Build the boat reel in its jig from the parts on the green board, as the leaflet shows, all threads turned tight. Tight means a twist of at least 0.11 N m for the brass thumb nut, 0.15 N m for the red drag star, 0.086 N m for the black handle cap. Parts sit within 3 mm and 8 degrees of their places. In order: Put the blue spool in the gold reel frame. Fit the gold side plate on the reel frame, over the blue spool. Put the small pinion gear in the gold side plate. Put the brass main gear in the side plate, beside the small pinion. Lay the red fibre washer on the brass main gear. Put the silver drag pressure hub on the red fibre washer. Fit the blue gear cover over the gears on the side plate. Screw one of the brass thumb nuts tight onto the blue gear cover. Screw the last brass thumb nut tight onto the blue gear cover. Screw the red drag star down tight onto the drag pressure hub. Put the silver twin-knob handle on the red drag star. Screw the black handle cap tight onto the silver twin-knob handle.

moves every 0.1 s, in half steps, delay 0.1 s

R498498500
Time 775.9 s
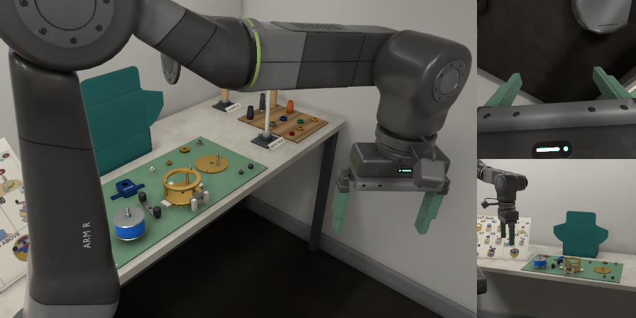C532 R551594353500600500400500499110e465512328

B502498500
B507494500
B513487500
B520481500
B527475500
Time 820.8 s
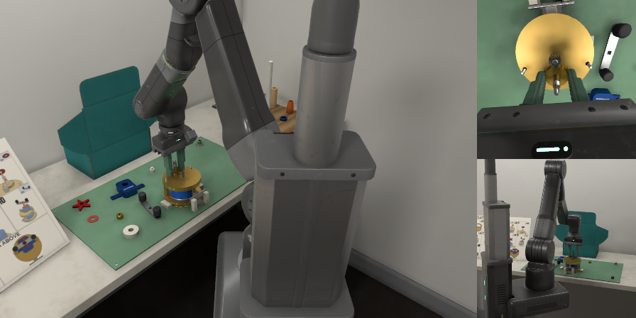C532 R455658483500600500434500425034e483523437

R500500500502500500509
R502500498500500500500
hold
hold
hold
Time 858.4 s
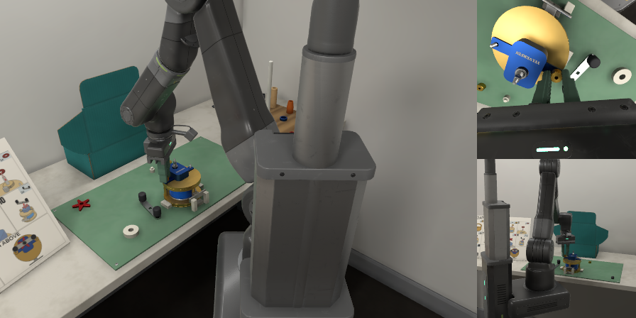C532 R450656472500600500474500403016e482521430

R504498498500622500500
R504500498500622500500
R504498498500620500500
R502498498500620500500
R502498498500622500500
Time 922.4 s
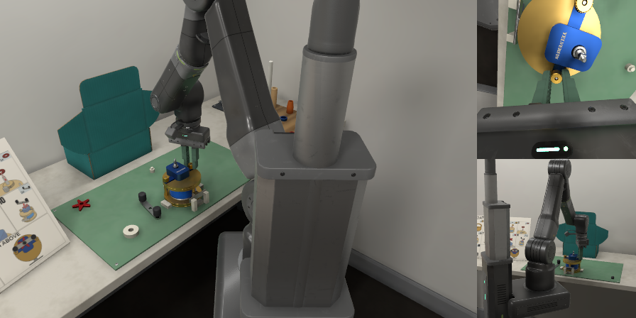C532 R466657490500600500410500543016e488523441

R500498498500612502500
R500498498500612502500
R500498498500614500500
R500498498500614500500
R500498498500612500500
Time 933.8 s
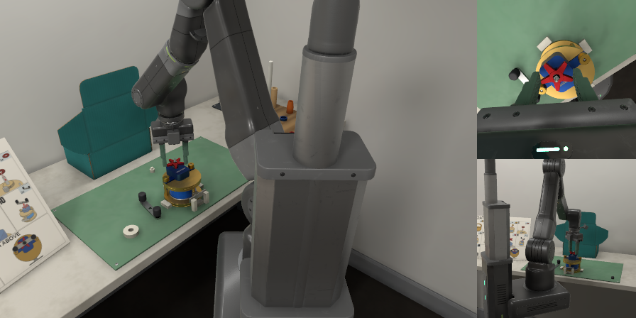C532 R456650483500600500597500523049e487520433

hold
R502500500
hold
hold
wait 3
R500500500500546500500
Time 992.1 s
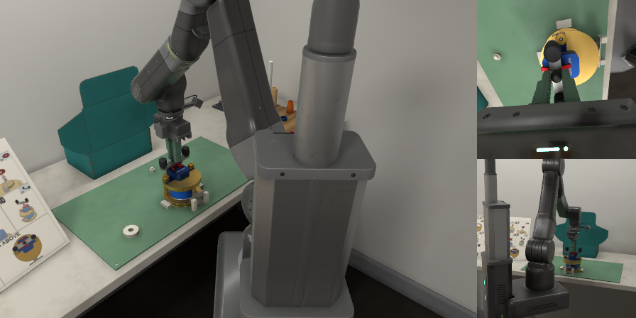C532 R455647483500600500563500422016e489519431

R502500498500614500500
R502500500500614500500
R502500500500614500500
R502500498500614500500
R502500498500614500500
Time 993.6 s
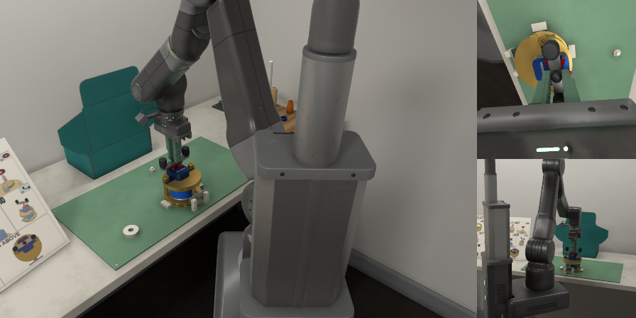C532 R455647483500600500437500578016e489519431

R502500500500614500500
R502500500500614500500
R502500498500608500500
R502500498500576500500
R502500498500542500510
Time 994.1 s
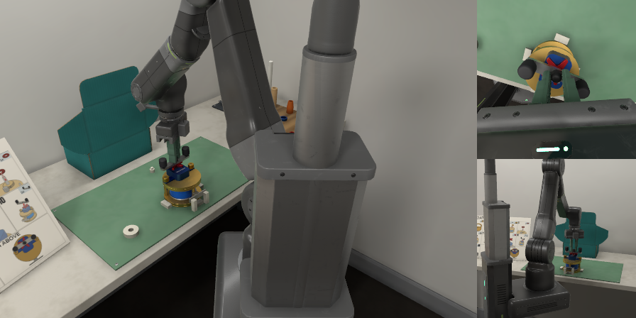C532 R455647483500600500534500594016e489519431

R502500498500518500505
hold
hold
hold
R500498500
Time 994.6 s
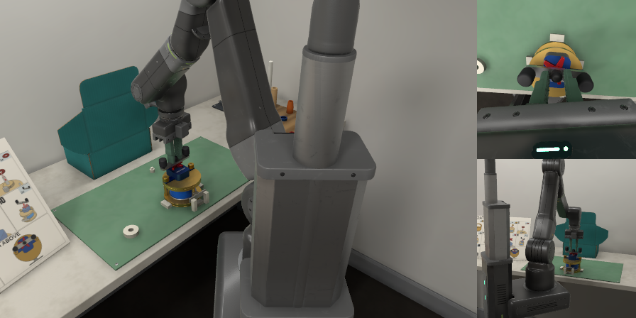C532 R456647483500600500552500586021e489519431

R500498500500492500500
R502498500500452500500
R502498500500410500500
R502498498500390500500
R502500498500388500500
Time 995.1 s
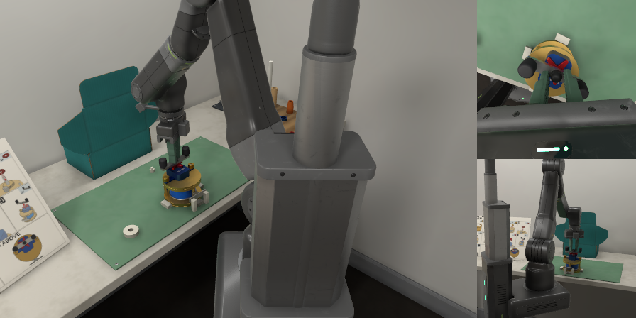C532 R455647483500600500510500599021e489519431

R502500498500386500500
R502498500500386500500
R502498500500386500500
R502498500500386500500
R500500498500386500500
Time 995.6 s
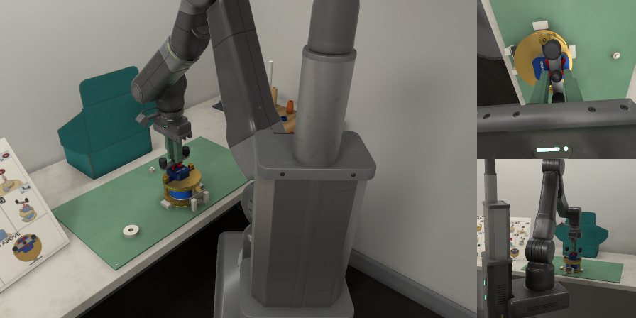C532 R455647483500600500419500559021e489519431

R500500498500386500500
R502498498500386500500
R502498500500386500500
R502498500500386500500
R502500498500386500500
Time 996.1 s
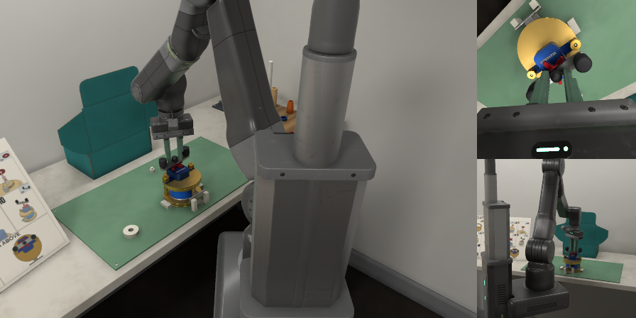C532 R455647483500600500409500459021e489519431

R502500498500386500500
R502498498500386500500
R502498500500386500500
R502498500500386500500
R502500500500386500500
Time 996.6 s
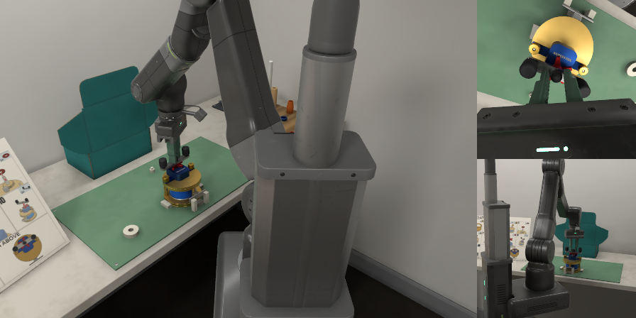C532 R455647483500600500490500401021e489519431

R502500498500386500500
R500500498500386500500
R500498498500386500500
R502498500502386500500
R502498500502392500486
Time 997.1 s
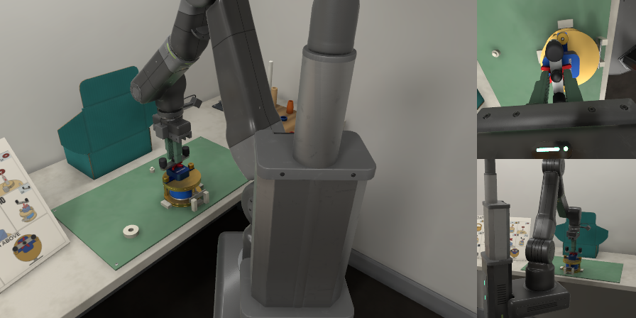C532 R455647483500600500581500441021e489519432

R502498498500424500500
R502500498500460500500
R502500500500484500500
hold
hold
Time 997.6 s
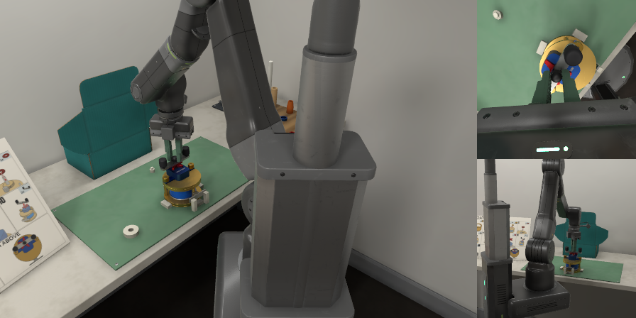C532 R455647483500600500599500486017e489519431

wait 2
R502500500500550500500
R502500500500598500500
R502500500500618500500
R502500500500618500500
R502500500500620500500
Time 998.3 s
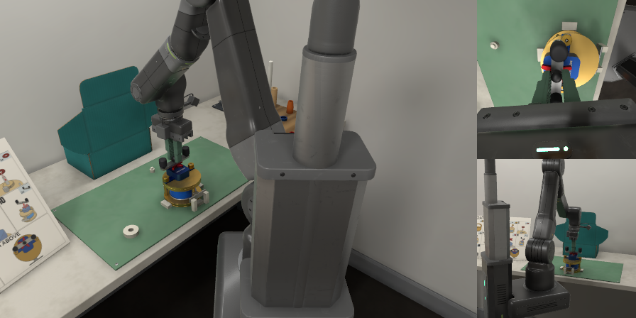C532 R455647483500600500576500435016e489519431

R502500500500620500500
R502500498502620500500
R502500498502620500500
R502500498500620500500
R502500498500620500500
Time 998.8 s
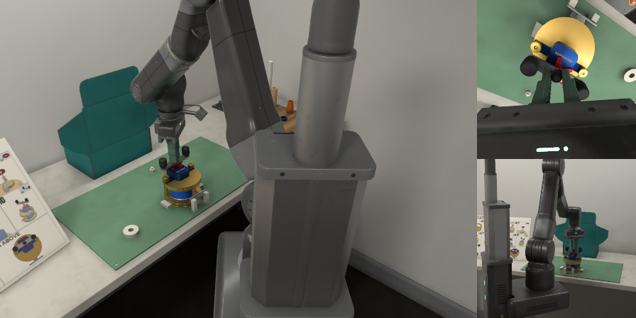C532 R455647483500600500477500403016e489519431

R502500498500620500500
R502500498500620502500
R502500498500620500500
R502500498500620500500
R502500498500620500500
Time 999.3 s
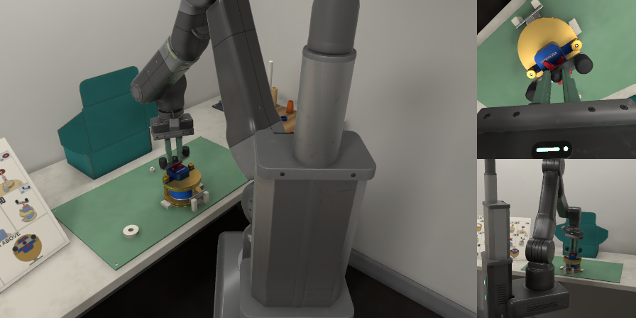C532 R455647483500600500403500477016e489519431

R502500498500620500500
R502500498500618500500
R500500498500618500500
R500500498502620500500
R500500498502620500500
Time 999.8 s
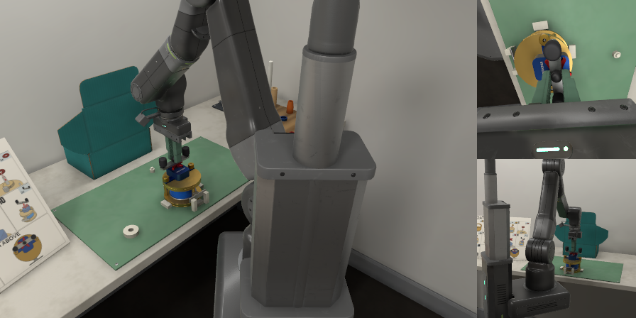C532 R455647483500600500435500576016e489519432

R500500498500620502500
R502500500500614502500
R504498498500582500500
R502498498500544500500
R502498498500518500500
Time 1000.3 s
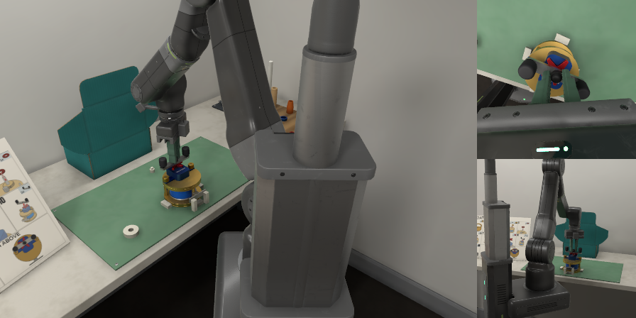C532 R455647483500600500527500596017e489519432

hold
hold
R502498498500500500510
R502498498500500500505
hold
hold
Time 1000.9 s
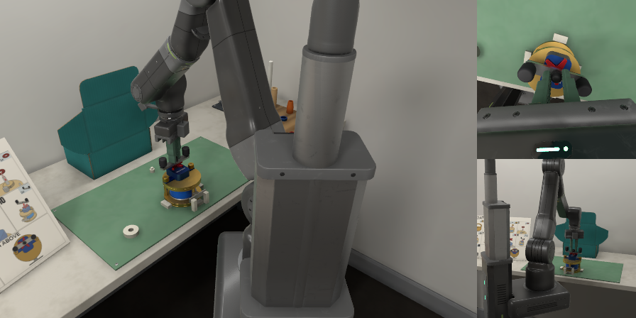C532 R455647483500600500534500594024e489519431

hold
hold
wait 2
R502480500
R502458500500498500540
R502434498500490500540
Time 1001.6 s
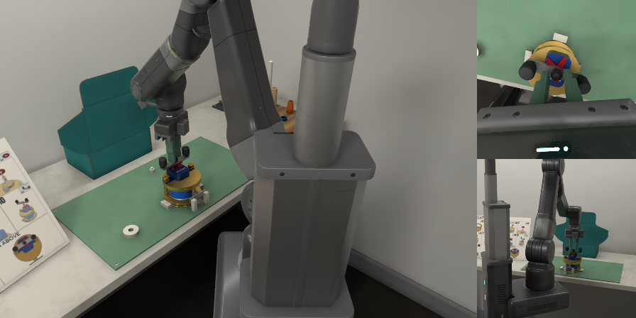C532 R455644483500600500534500594021e490519431

R507422495500478500540
R516422488500456500540
R525432479500436500527
R534442470500424500500
R541448465500424500500
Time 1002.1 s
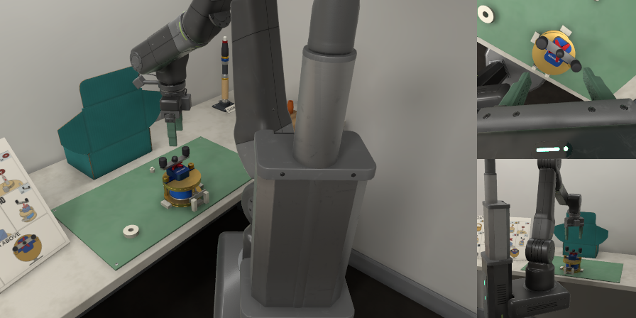C532 R459626480500600500497500600080e501513420

R543452465500426500500
R540458469500432500500
R529468475500450500500
R518480484498468498500
R509492493498484498500
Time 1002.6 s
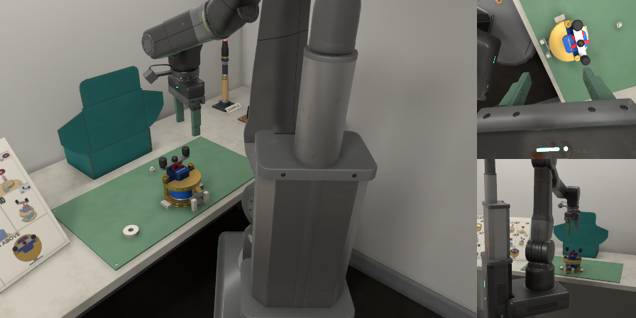C532 R468615472499600501443499582080e515510408

hold
R502500500
hold
hold
hold
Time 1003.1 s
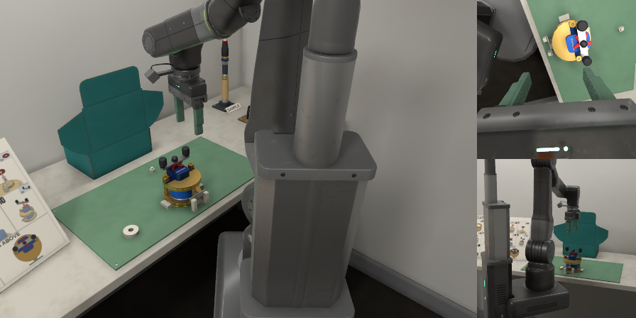C532 R469615472500600500439500579080e516510407

hold
hold
hold
hold
hold
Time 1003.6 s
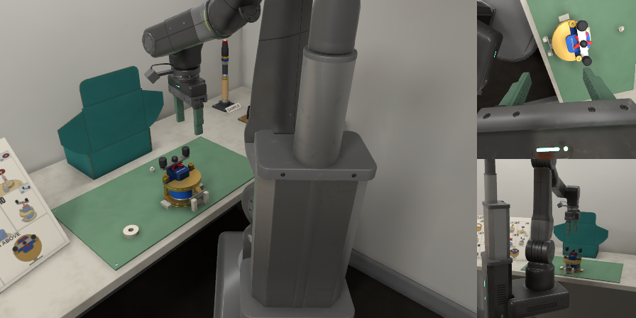C532 R469615472500600500439500579080e516510407

done
